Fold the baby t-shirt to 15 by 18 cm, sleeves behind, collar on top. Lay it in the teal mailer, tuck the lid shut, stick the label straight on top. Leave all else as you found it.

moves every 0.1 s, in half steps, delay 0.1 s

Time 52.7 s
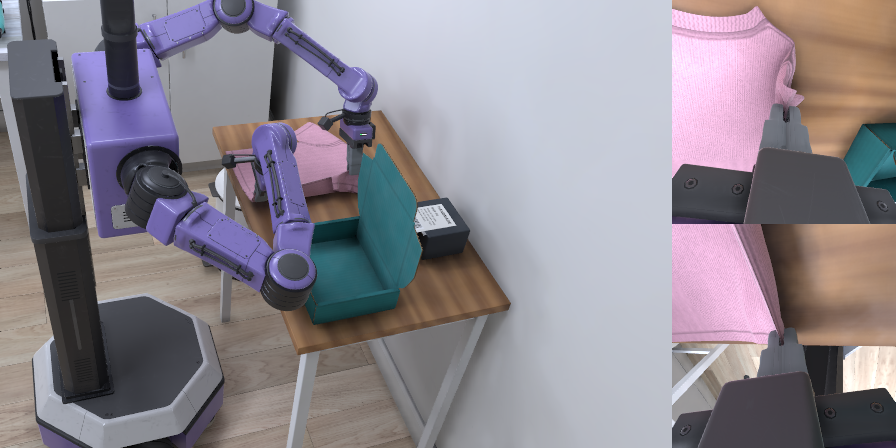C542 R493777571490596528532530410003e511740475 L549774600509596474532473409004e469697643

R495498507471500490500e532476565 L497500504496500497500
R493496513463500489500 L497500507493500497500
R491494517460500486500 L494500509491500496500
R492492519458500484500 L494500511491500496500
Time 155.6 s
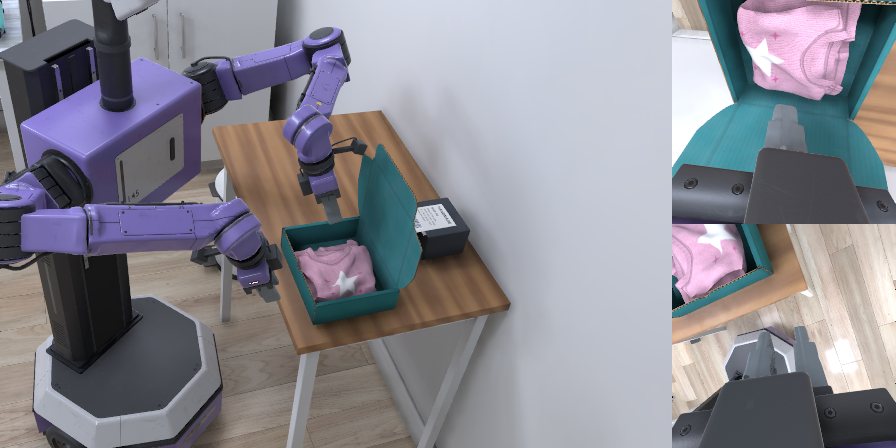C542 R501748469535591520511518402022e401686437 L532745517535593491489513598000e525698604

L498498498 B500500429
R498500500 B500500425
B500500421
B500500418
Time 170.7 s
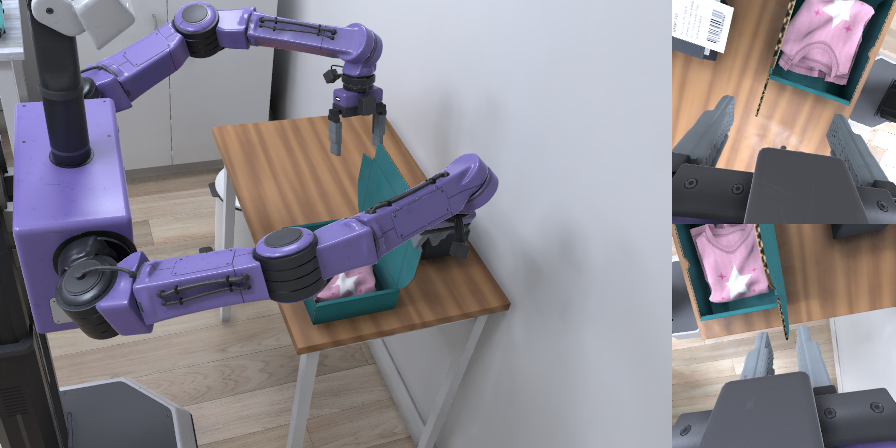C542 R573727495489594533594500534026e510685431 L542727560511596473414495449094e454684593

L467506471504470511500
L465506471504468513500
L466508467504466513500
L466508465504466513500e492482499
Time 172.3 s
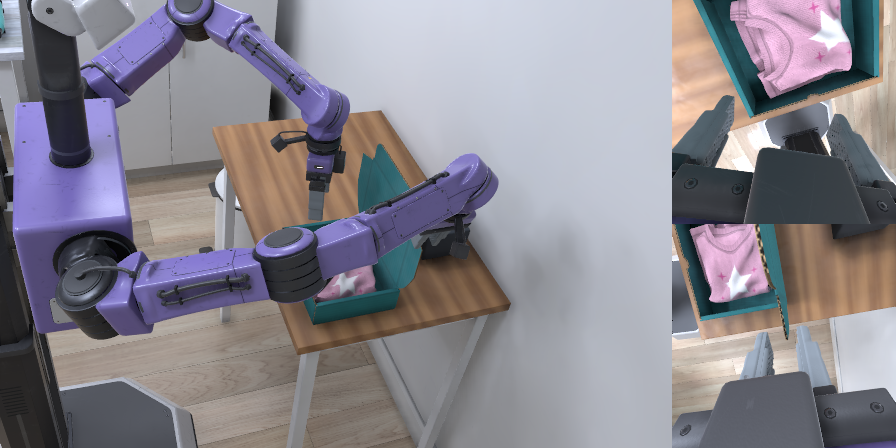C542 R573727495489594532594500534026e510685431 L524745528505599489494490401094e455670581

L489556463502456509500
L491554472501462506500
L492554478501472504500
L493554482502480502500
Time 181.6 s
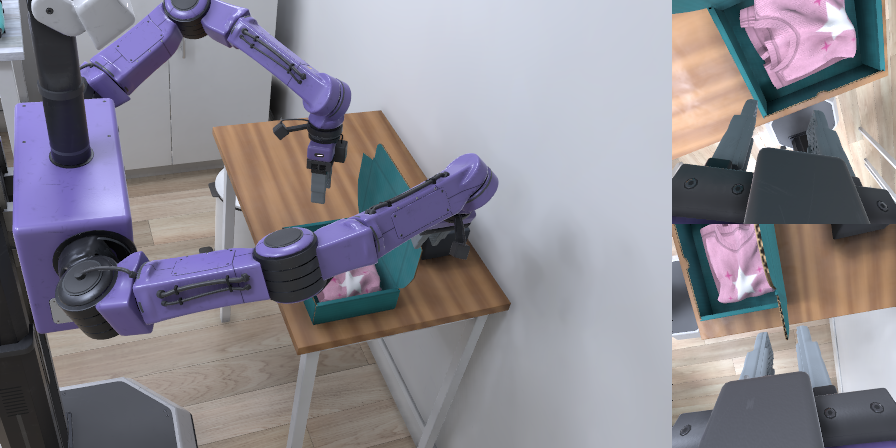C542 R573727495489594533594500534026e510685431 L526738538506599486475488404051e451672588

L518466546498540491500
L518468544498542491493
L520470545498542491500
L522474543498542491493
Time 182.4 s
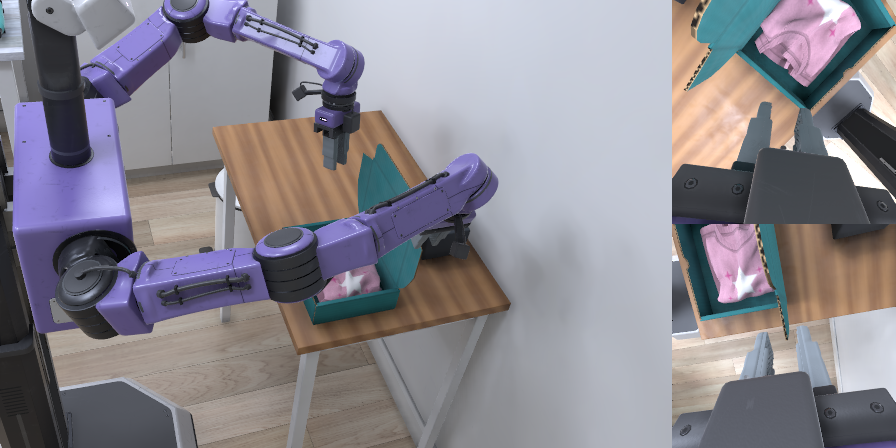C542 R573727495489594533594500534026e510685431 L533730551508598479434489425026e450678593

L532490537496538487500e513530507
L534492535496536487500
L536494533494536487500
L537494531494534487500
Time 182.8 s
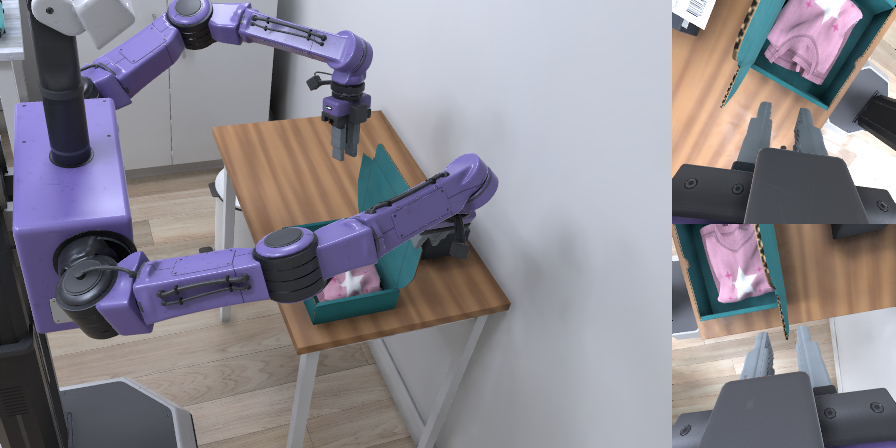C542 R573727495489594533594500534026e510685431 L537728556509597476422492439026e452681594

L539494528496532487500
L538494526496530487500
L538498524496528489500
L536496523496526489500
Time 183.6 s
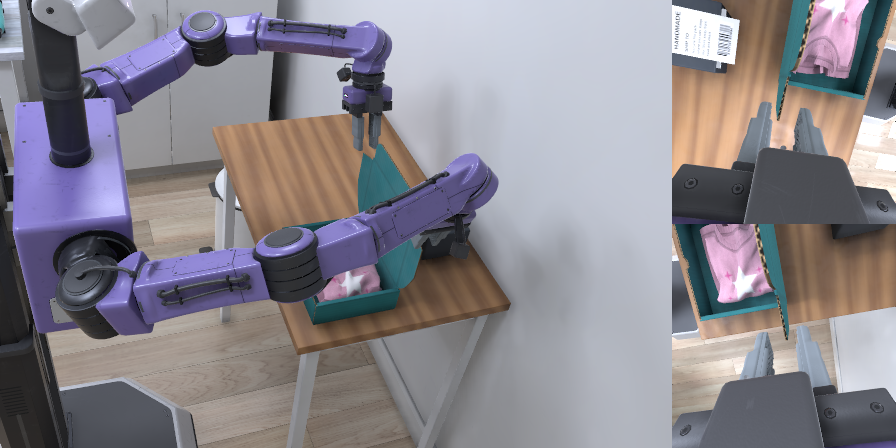C542 R573727495489594532594500534026e510685431 L549727564511594468406499466026e460687589

hold
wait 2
R500506502 L500506498
R499512504 L501512496
R497518506 L501518494
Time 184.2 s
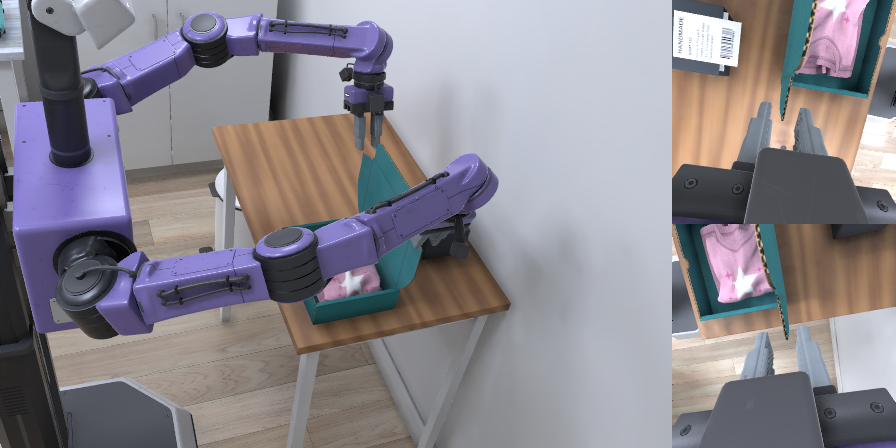C542 R573727495489594533594500534026e510685431 L549728564511594468406500467026e460688589

R497522507 L503522493
R496526509 L504526491
R496528509 L504528491
R496528509500502500500 L502528490
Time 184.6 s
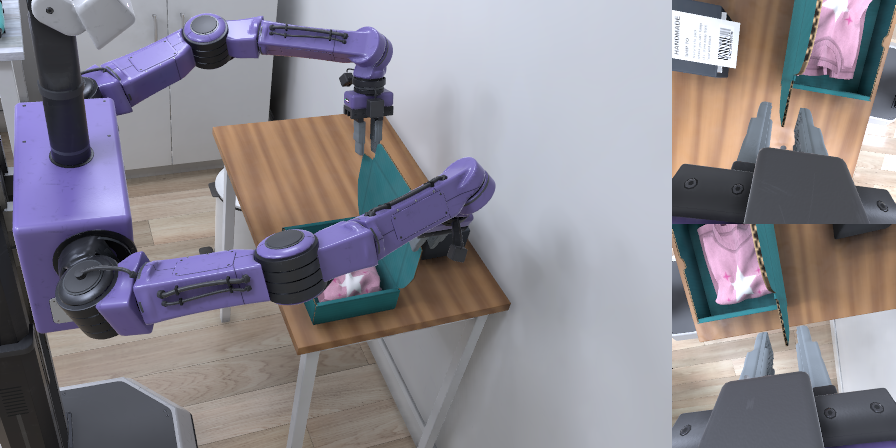C542 R573731496489594532594500534026e510686430 L549731563511594468406500467026e460689589

R498526510 L502526490
R497522507 L501524492
R497520507 L503520493
L501514494
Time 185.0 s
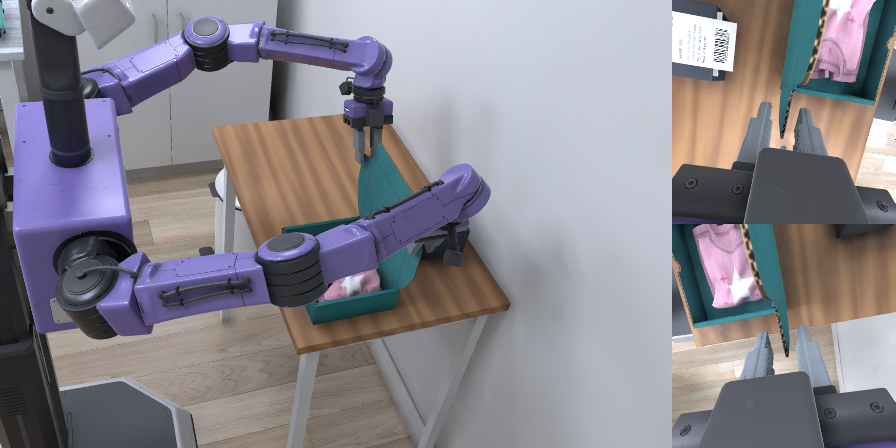C542 R572735498489594532594500533026e511687430 L550735561511594468406500467026e460690589

R500508502 L501508496
hold
hold
hold
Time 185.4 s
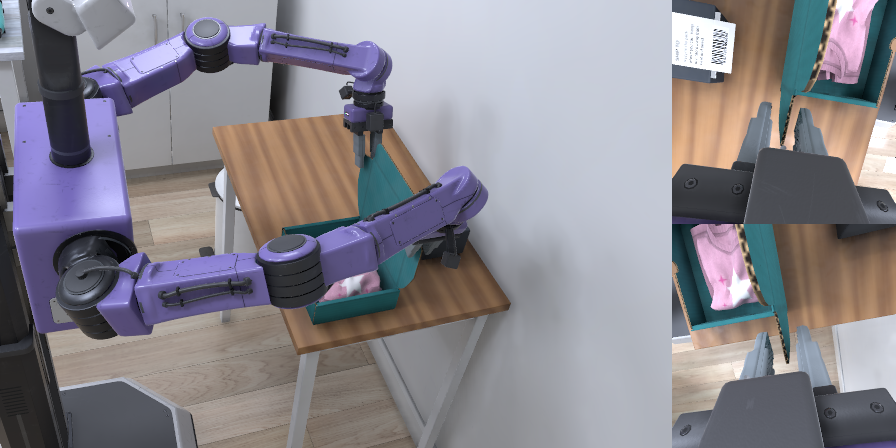C542 R572736498489594533594500533026e511687430 L550737561511594468406500467026e461691589

R500500500500500500494 L500500500500500500493
hold
R500500500500500500494 L500500500500500500493
hold
R500500500500500500494 L500498500500500500495
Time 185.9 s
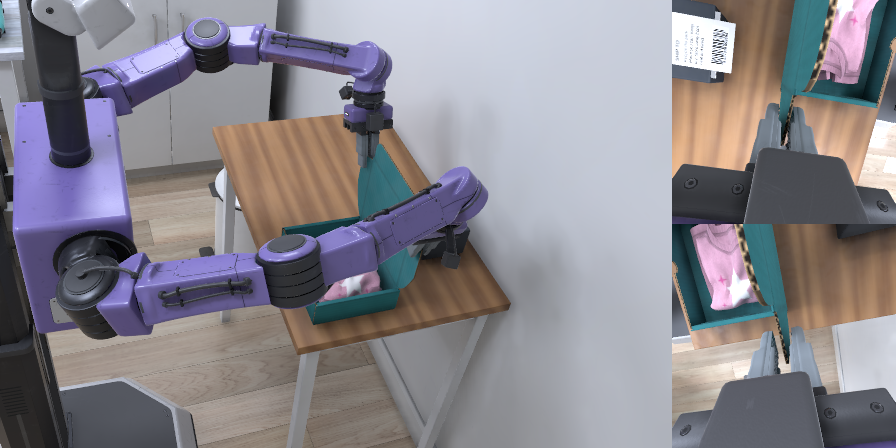C542 R572737498489594533594500533016e511687430 L550737561511594468406500467012e461691589

hold
R500500500500500500497
hold
hold
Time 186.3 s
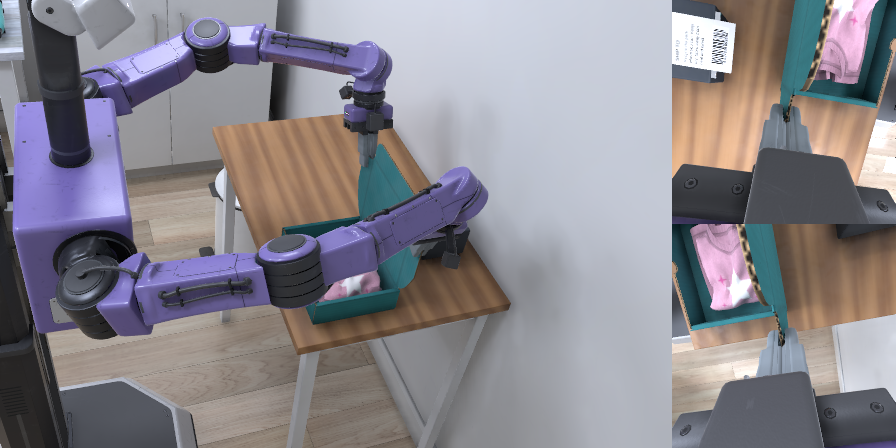C542 R572737498489594533594500533004e511687430 L550737561511594468406500467004e461691589

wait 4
R498500500500506500500 L498500500500494500500e497508507
R496500499500512500500 L496500499500488500500e494502511
R494498499500522500500 L494500497500478500500
R490498498500530500500 L493500497500470500500
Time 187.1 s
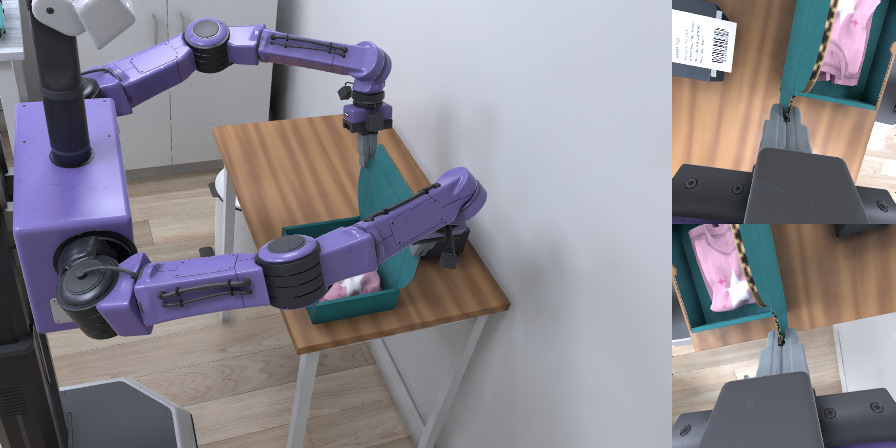C542 R572737498491594533596500528005e510686428 L550737560513594468408500462004e460691590

R488498498500536500500 L491500496500462500500
R488498498500542500500 L489500494500458500500
R488498500500544500500 L489500494500456500500
R488498500500546500500 L489500492500456500500
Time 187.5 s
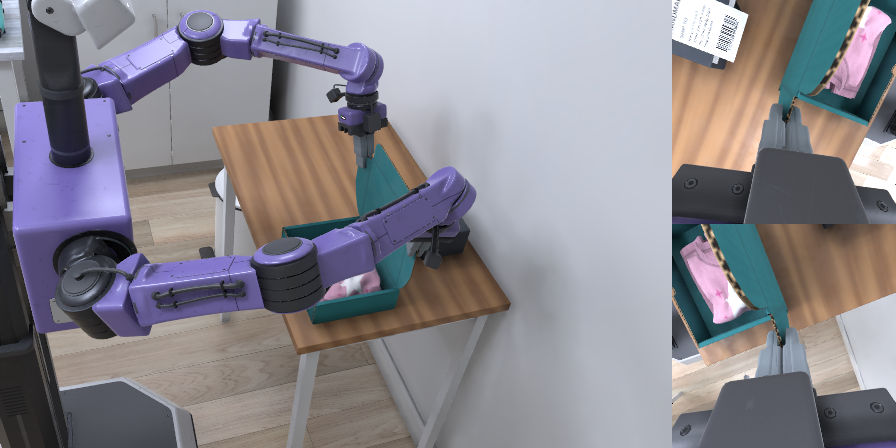C542 R570737498498594534600500508006e509682423 L548737560519594472418500443005e456688594

R487498502502544500500e487476471 L491498492500456500500
R487498502502544500500e486476475 L492498490500456500500e482482511
R487500502502544500500e485474481 L492498488500454500500e484482507
R487500504500546500500e484470489 L492500488500454500500
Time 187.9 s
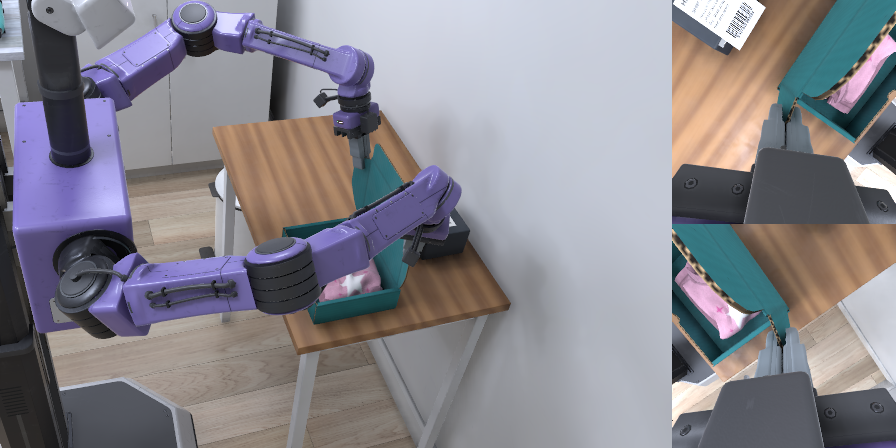C542 R569737497506594534599500484006e507678419 L547737559525594478433500425006e453685595

R487498506500546500500e483470493 L492500488500454500500
R487498506500546500500 L492500488498454500500
R486498508500546500500 L494500487498454500500
R488498508502546500500 L496500487500456500500
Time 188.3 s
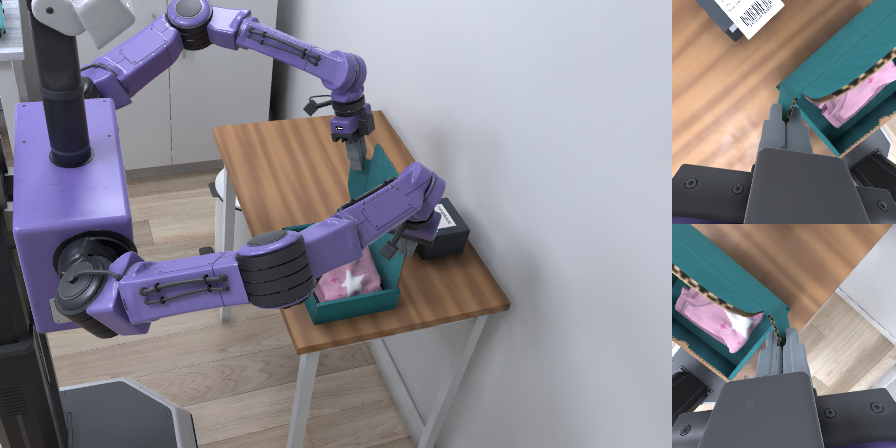C542 R567737498514594531592499460006e504673418 L546737557530594484454500411005e451681595

R488498508502544500500 L496498487500458500500
R490500508502540500500 L496498487500460500500
R491500506500534500500 L496498487500466500500
R493498507500526500500 L498500489500474500500
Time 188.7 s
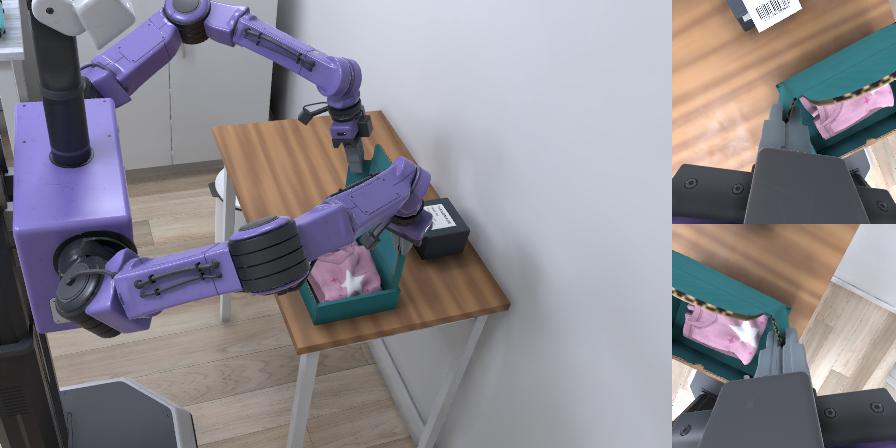C542 R565737499520594528582500442005e502669420 L545737556533594491472500404005e450678594

R495500505500516500500 L499500494500482500500
hold
hold
hold
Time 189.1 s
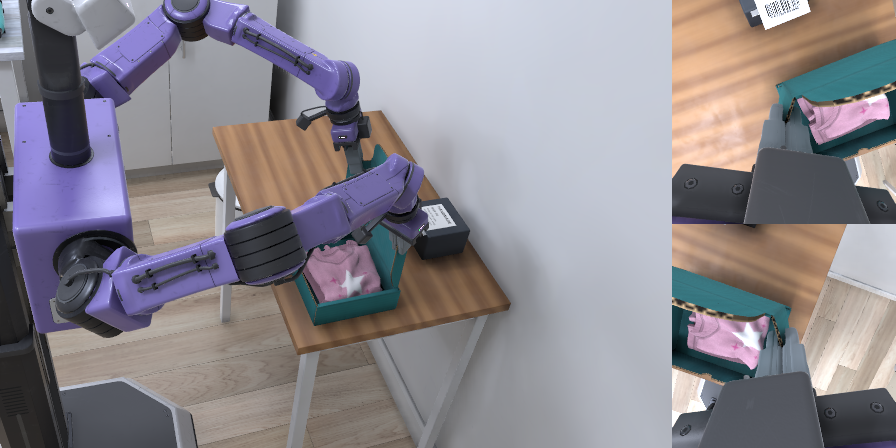C542 R565737499523594526576500435005e500667421 L545737555533594494482500402005e450675592

hold
hold
R500500500500500500500 L500500500
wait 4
R497498504500508500500 L499498496500492500500
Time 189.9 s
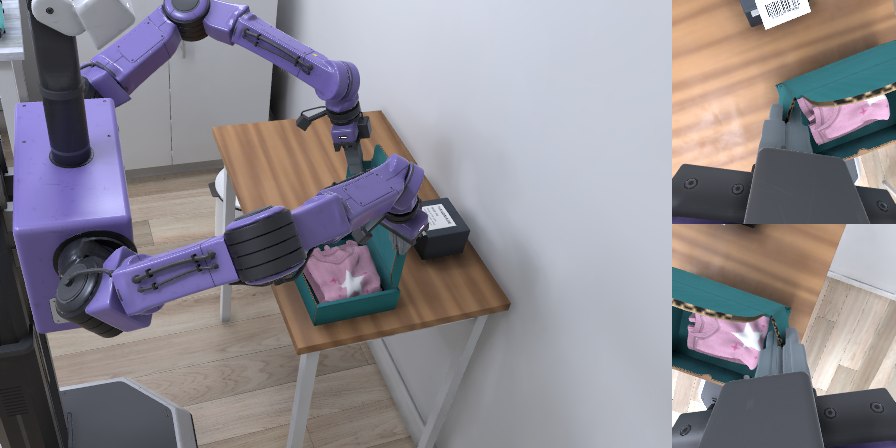C542 R565737499523594526576500435005e500667421 L545737555533594494482500402005e450675592

R495498505500516500500 L500496492500484500500
R492498509500526500500 L500496490500474498500
R490498508500532500500 L500496488500468498500
R490498508500538500500 L500498488500462500500
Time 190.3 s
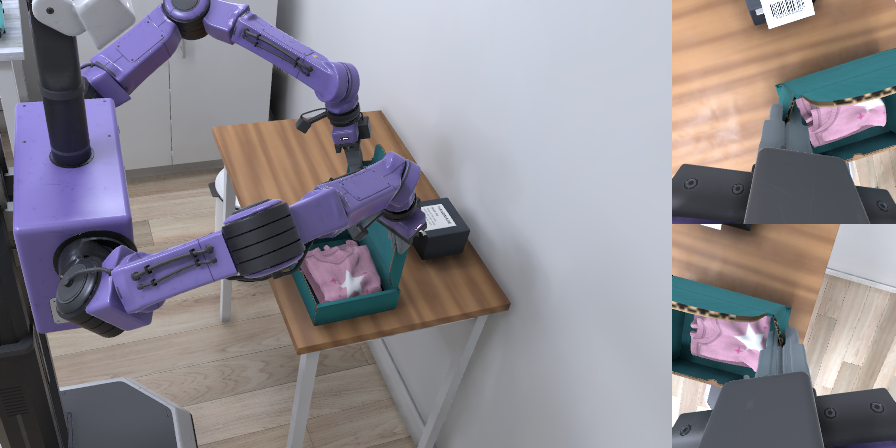C542 R564737500525594523568500427005e499664424 L545737554534594498493500400005e450673590

R492498511500542500500 L501498486500458500500
R492498511500544500500 L501500486500456500500e511476465
R494498511500546500500 L501498486500454500500e513478464
R494498511502546500500 L503500486500454500500
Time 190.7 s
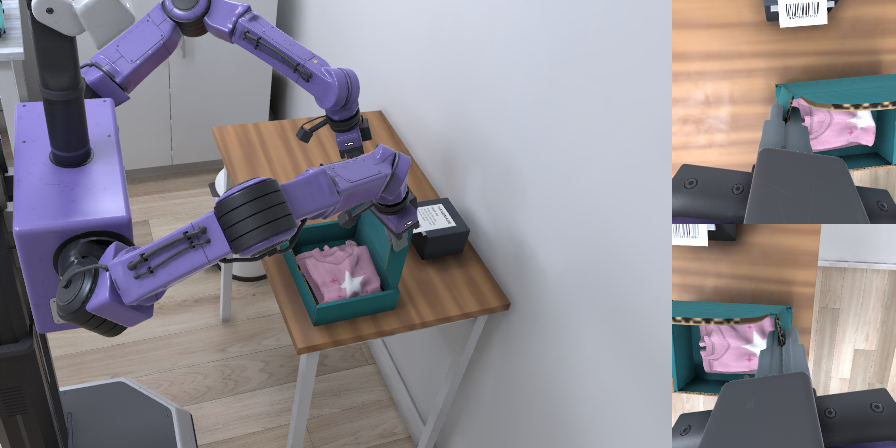C542 R563737501530594517550500413005e495660430 L545737553534594506515500401005e452669585

R493500513502546500500 L503498486500454500500
R495498513502546500500 L505498487500454498500
R495498513500544500500e483492548 L505498487500454498500
R496498511500544500500 L504498489500456498500
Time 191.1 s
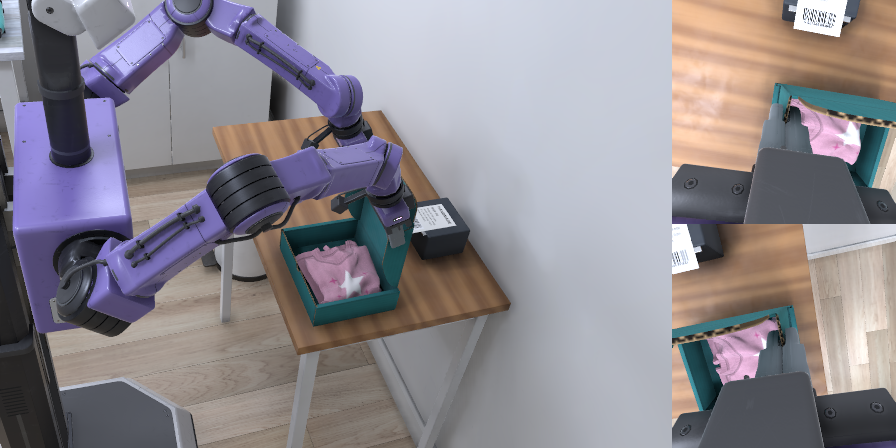C542 R562737503533594509527500404005e492657438 L545737551531594514539500408005e454666578

R496498511500540500500 L504498489500460500500
R498498512500536500500 L506498489500464500500
R498498510500530498500 L506498489500470500500
R498500510500524498500 L503498493500476500500
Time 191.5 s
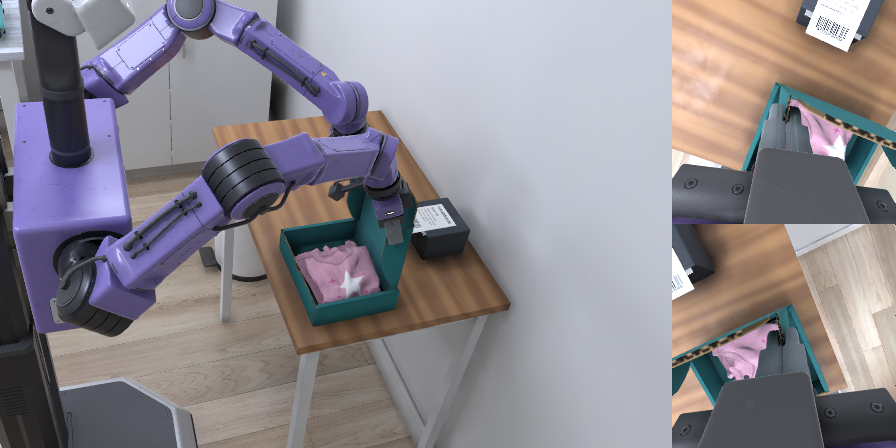C542 R562737504534594502507500400005e490657444 L546737550528594520557501418005e456664571

R499498508500518500500 L503498493500482498500
R499498506500512500500 L501498494498488498500
hold
hold
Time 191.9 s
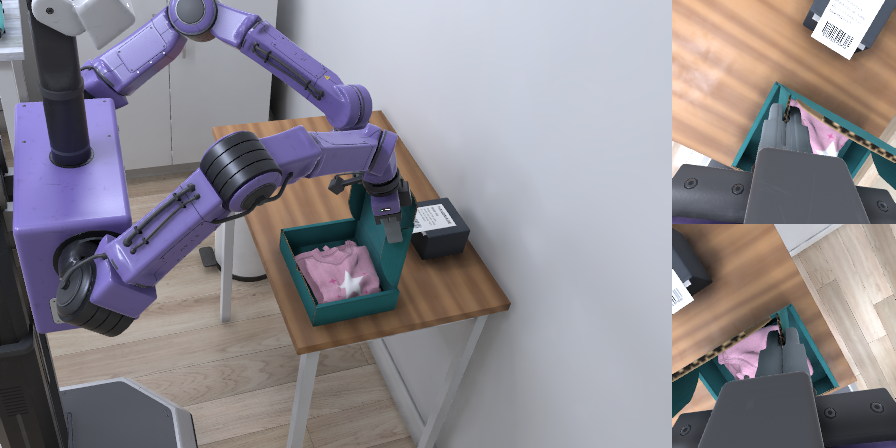C542 R562737505534594499499499400005e489657447 L546737549526594522563500423005e457664569

L501500496500500500500
hold
hold
hold
R498500502502500500535 L500498498500500500535
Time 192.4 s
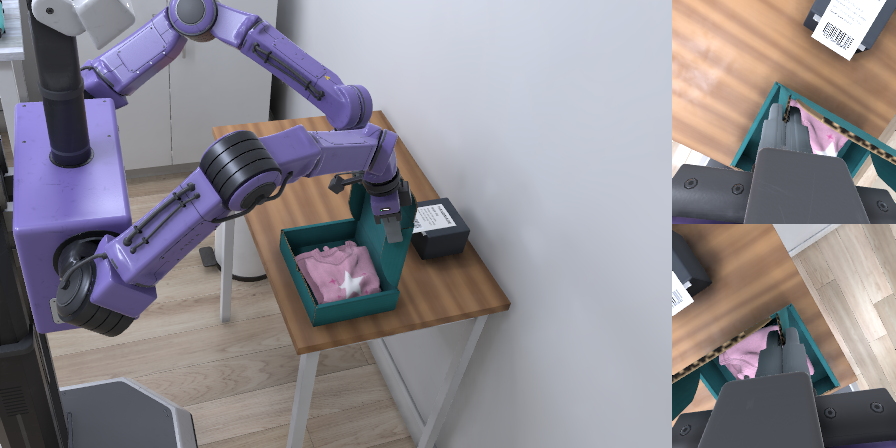C542 R562737505534594499499499400005e489657447 L547737549526594522564500423005e457664569

hold
hold
R500498500
hold
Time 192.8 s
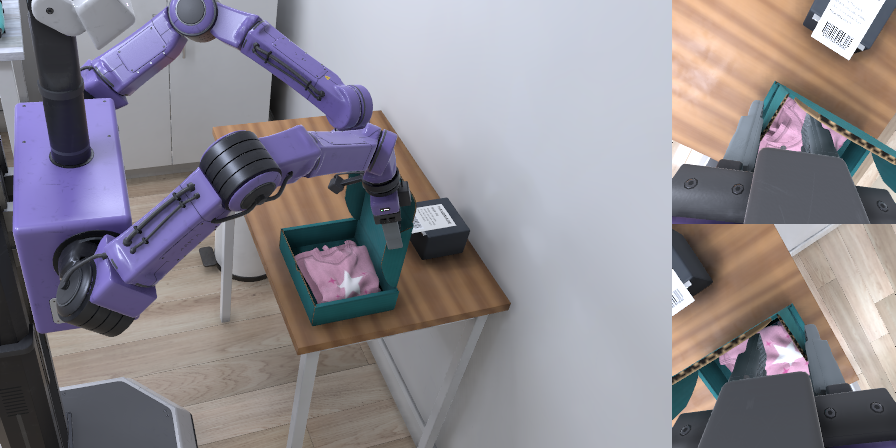C542 R562737505534594500499500400040e489657447 L547737549526594522564500423040e457664569

hold
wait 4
R500500502502502498494 L500500498496498497493
R500500502506504499500 L501500496495496495500
R497500504510506500494 L501500496493494493493e495500513
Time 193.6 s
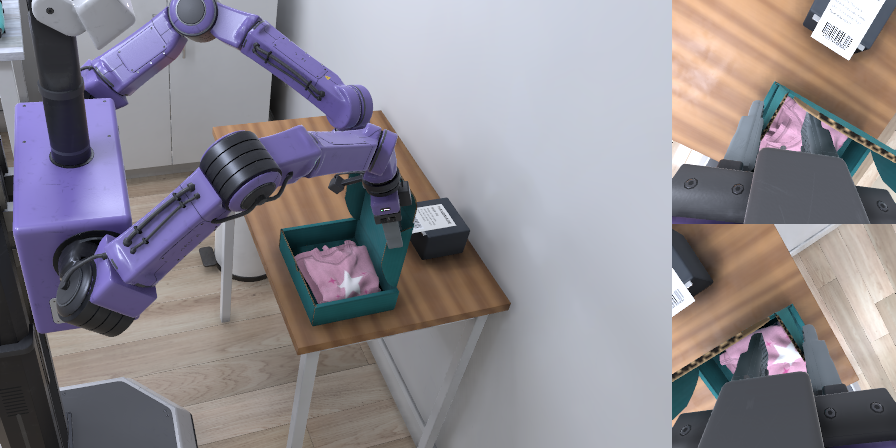C542 R562737505534594500498501400035e489657447 L547736549527594522564500423033e457663569

R497500504512508500500 L501500496491492492500
R497500504515510499494 L503500496490490490493
R499500506515510499500 L503500494488488490500
R499500506515510499494 L503500494488490490493
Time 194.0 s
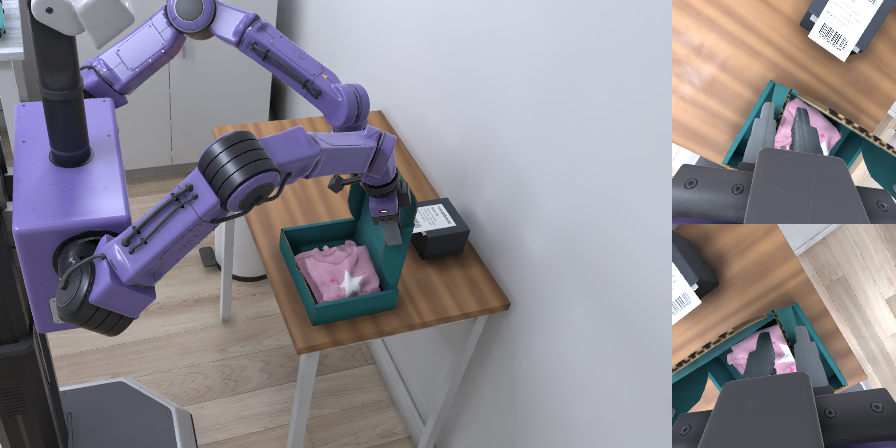C542 R562736506535594505494507400023e489656445 L547736548530594519567493426020e456663571

R499500504515510499500 L501500494490490490500
R499500504515510499494 L501500496489492492497
R499500504512508500500 L501500496491492492500
hold
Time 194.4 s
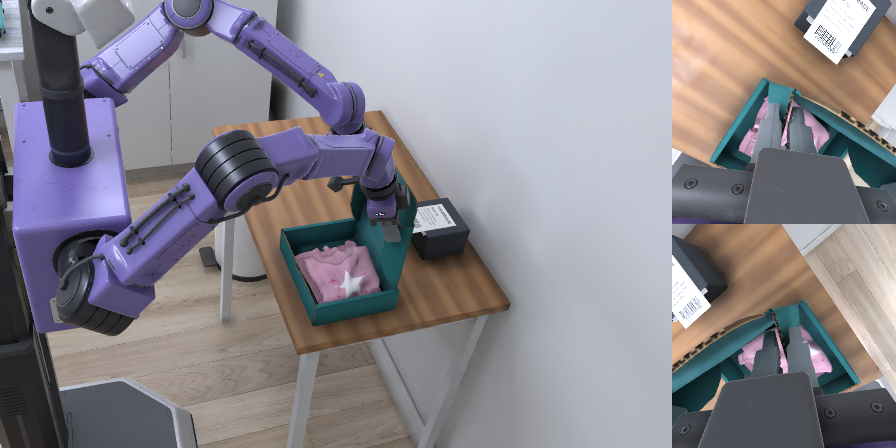C542 R562736506536593510489515402012e488655444 L547736548534593515570486431011e454662572

hold
hold
hold
R500500498498494500524 L500500500502506500525
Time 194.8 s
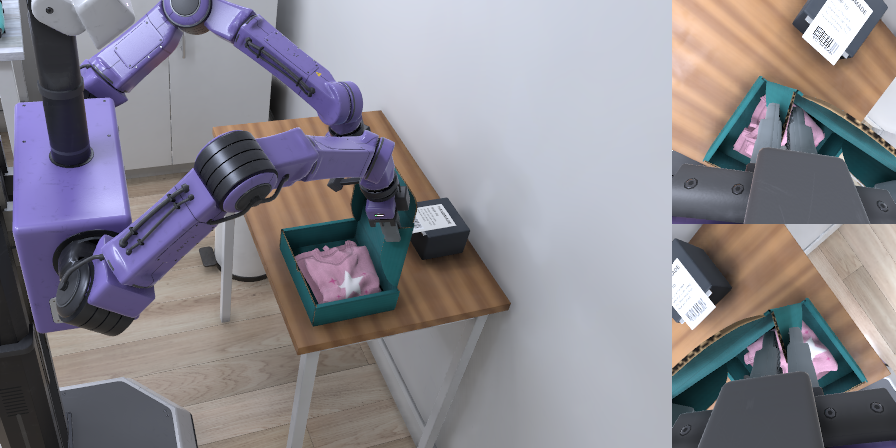C542 R562736506536593511487517402012e488655443 L547736548535593514571483432011e454662573

R499500496494486499500 L498500502504514503500
R500500492490478498500 L495500503507522505500
R498500491488474500500e512508482 L493502505509526508500
R498500489486470499500 L493500507511530508500
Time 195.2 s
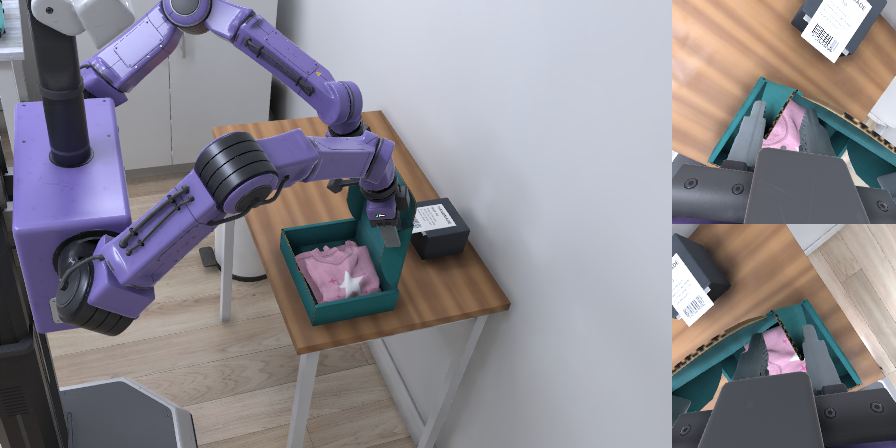C542 R561736506536593511494514401036e489655442 L547736548535593514566486427036e454663574

R498500489486468499500 L492500509513532509500
R498500487486468499500 L493500507513532509500
R498500489486468499500 L491500506513532509500
R498500489486470499500 L491500506511528508500e501510516
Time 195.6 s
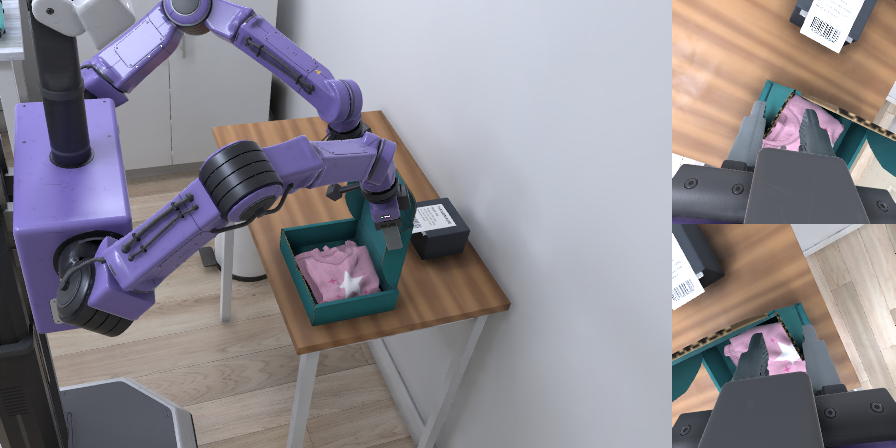C542 R561737504534593510511506401036e491656439 L546737549533593514554494416036e454664575

R500500492488476500500 L493500507509524508500
R499500494492484500500 L495498505505518505500
L498500502504510503500
hold
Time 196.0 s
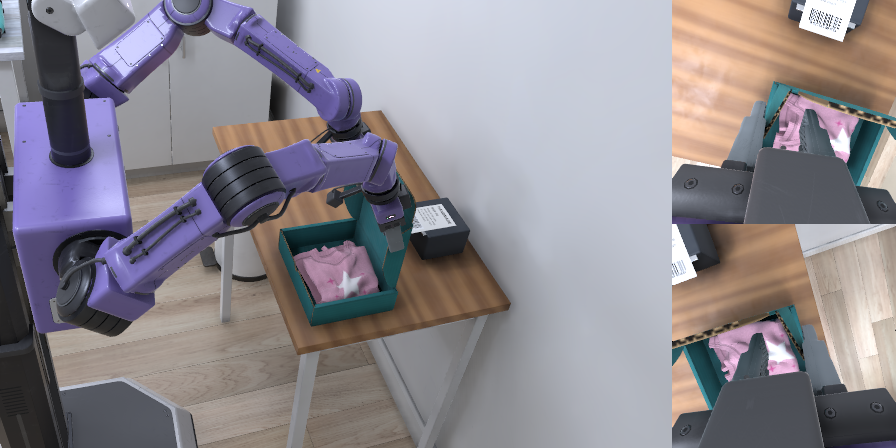C542 R561737503533594508524500403036e491657438 L545737550531594514542500409036e454665578

L500500500
hold
hold
L500500500500500500538
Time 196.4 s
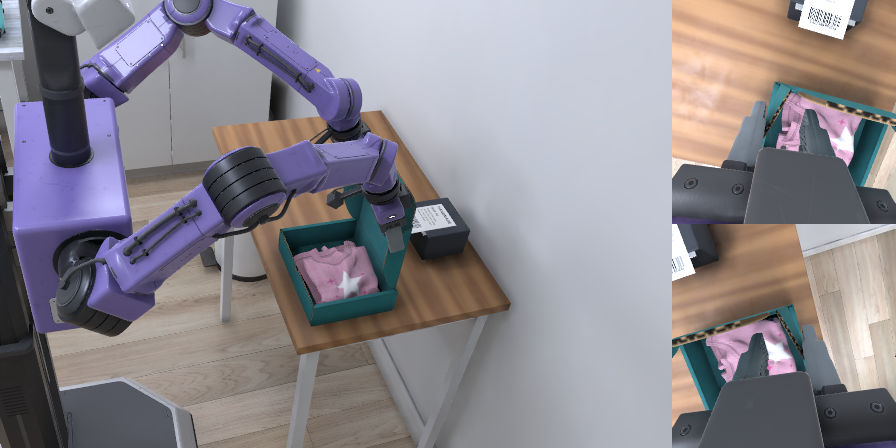C542 R561737503533594508525500403036e492657438 L545737550531594514541500409036e454665577

hold
hold
hold
hold
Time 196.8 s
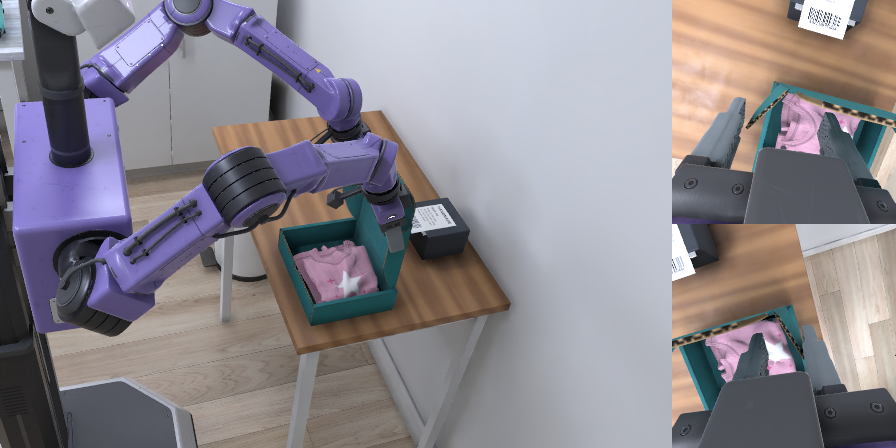C542 R561737503533594508525500403036e492657438 L545737550531594514541500409074e454665577

hold
hold
hold
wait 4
R500500500500498502500 L498500500498500502493
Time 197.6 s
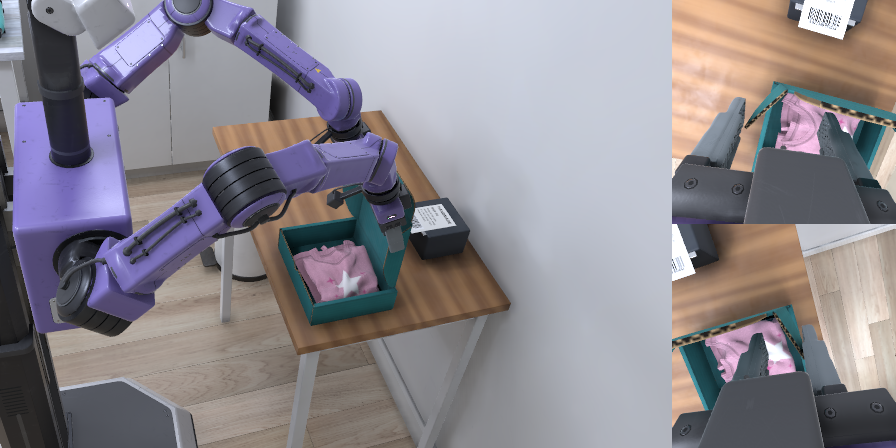C542 R561737503533594508525500403036e491657438 L545737550531594514541500409074e454665577

R498502500499498506500 L498500502497500506500
R498502500499498508500 L498502502497502507493
R498502500498498510500 L498504502496502509500
R498504500498498512500 L498504500496502511493
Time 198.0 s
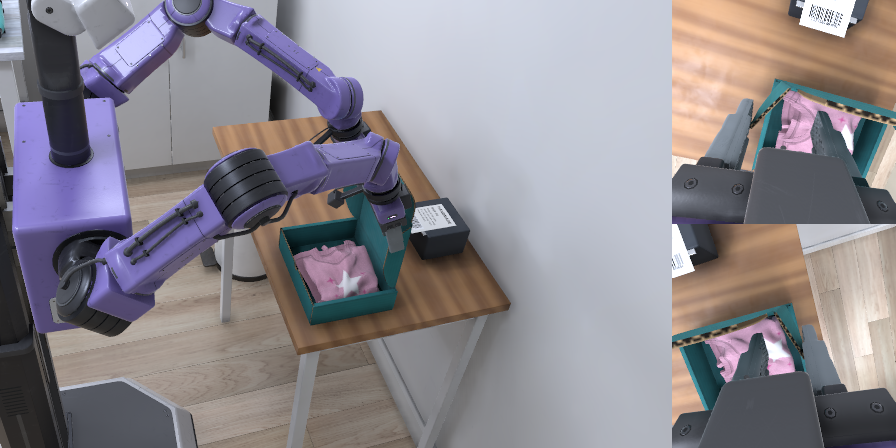C542 R561737503531595508525500403036e492657438 L544737550529595513541500409060e454665578

R498504500498498510500 L498502502496502509500
R500504500499498508500 L500502500497502507493
hold
L500500500498500502493
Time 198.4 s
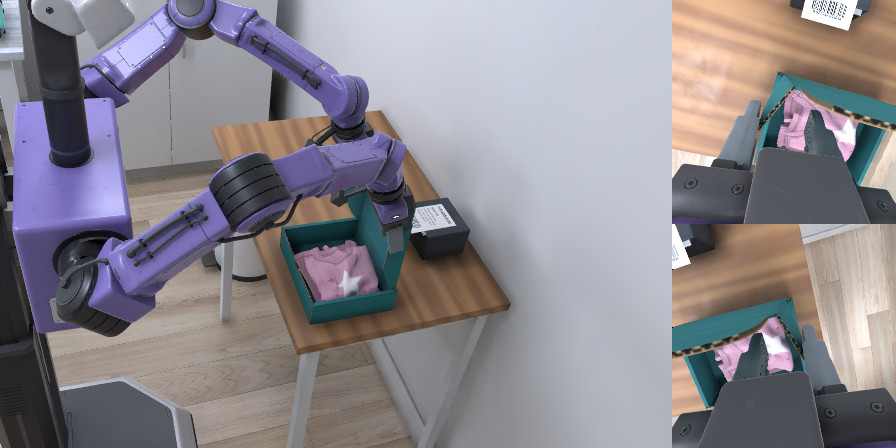C542 R561737503525596507527500404036e494659438 L544737550524596511540500408046e456667578

L500500500500500500500
L500500500500500500497
hold
hold
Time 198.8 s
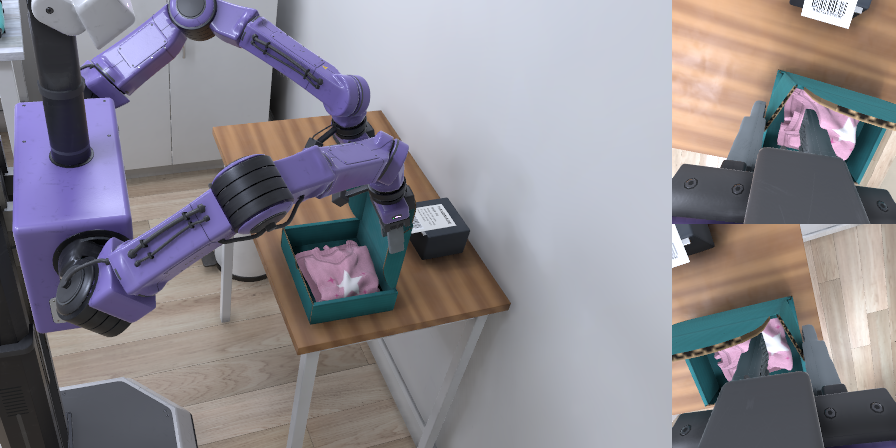C542 R561737503525597507527500404036e494660438 L544737550524597510540500408036e456667578

R500500500500500500493 L500500500500500500493
hold
R500500502500500500493 L500500500500500500493
R500498502500500500493
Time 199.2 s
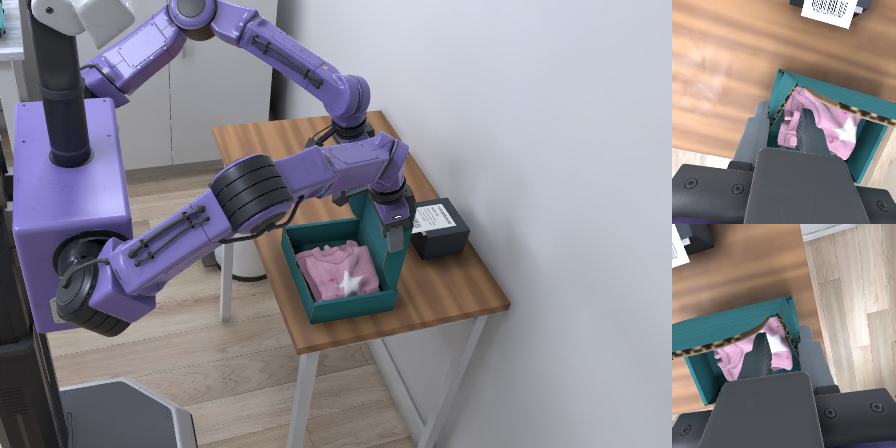C542 R561737502525597507527500404025e494660438 L544737550524597511540500408022e456667578

R500500502500500500493 L500500500500500500493
R500498500500500500493
R498500500500500500493 L500500500500500500494
R498500500500500500494
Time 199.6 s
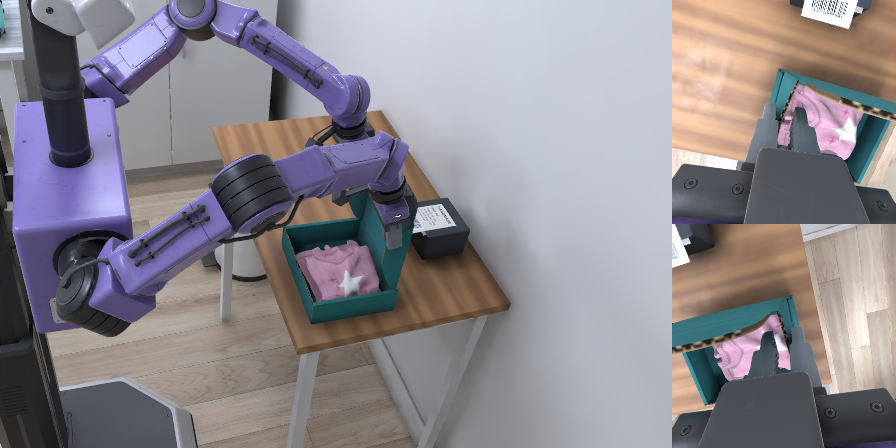C542 R561737503525597507527500404012e494660438 L544737550523597511540500408010e456667578

R500500500500500500496 L500500500500500500496
R500500500500500500497
R500500500500500500497 L500500500500500500497
hold
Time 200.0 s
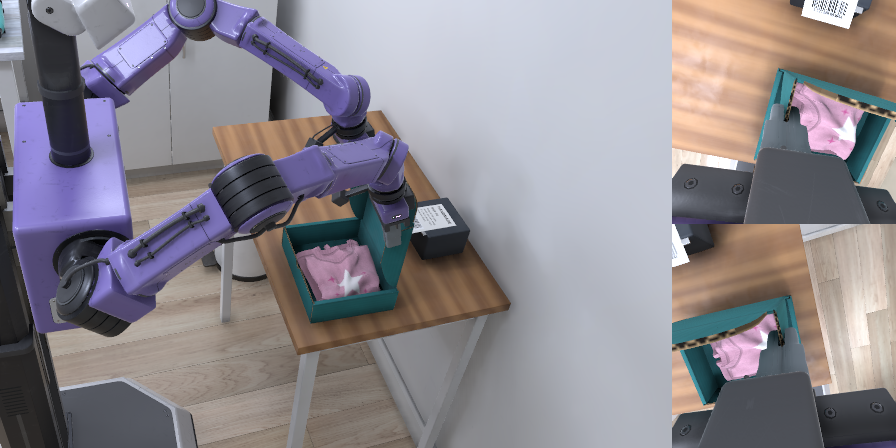C542 R561737502525597507527500404003e494660438 L544737550523597511540500408002e456667578

hold
L500500498500500500504
R500500502500500500497
hold
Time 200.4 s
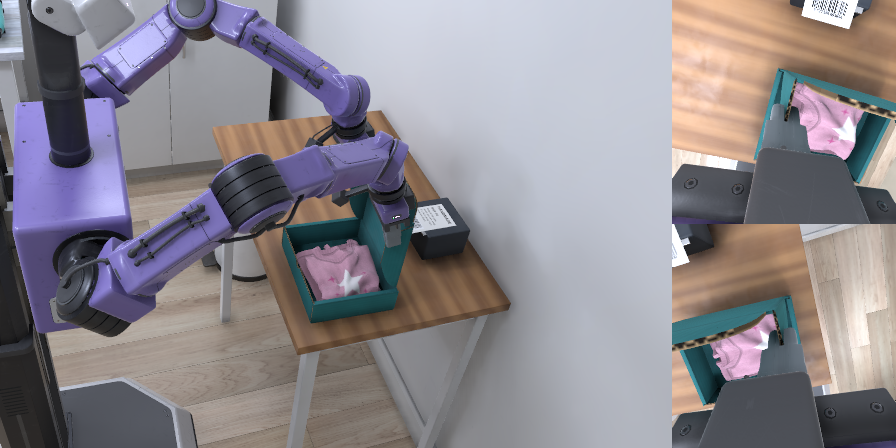C542 R561737503525597507527500404002e494660438 L544737550523597511540500408002e456667578

hold
R500500502500500500504
hold
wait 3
Re510510488
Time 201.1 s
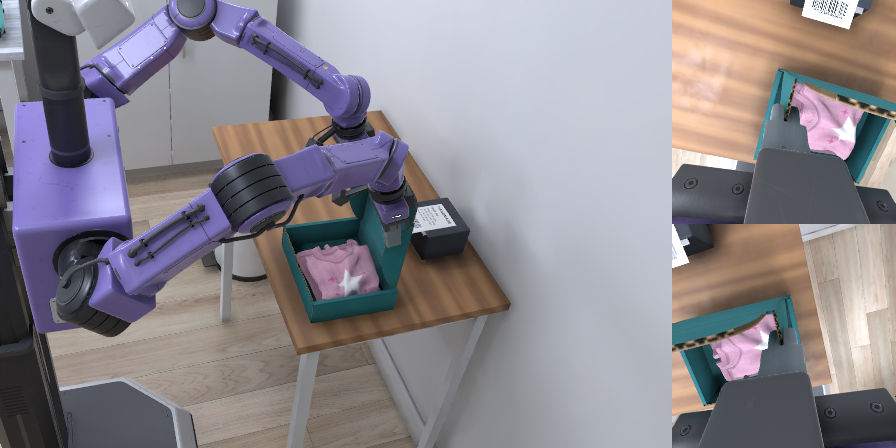C542 R561737503525597507526500404002e494660438 L544737550523597511540500408002e456667577

Re524524470
Re537540456
Re544552449
Re546560450
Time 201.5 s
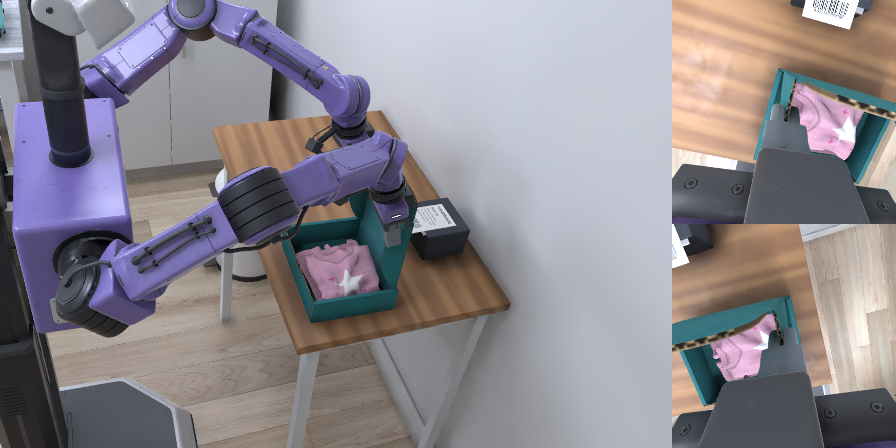C542 R561737503525597506526499404002e499664433 L544737551523597511540500408002e456667577

R500500500e547568454
Re545572458
Re542578463
Re538580471
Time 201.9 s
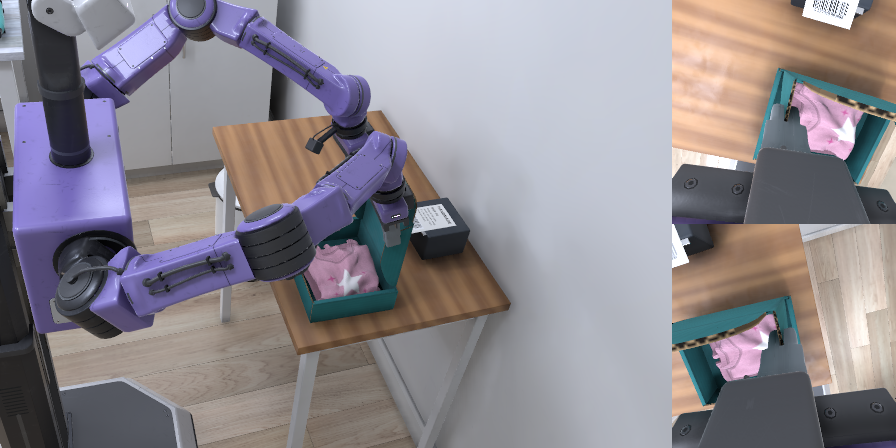C542 R561737503525597506526500404002e505674427 L544737551523597511540501409002e456667577

Re535582476 L498500498
R498500500502500498500e525564478 L496500497501502496500
R492502499503500494500e513540476 L491502494501502492500
R485504495504500489500 L485504493505500487500
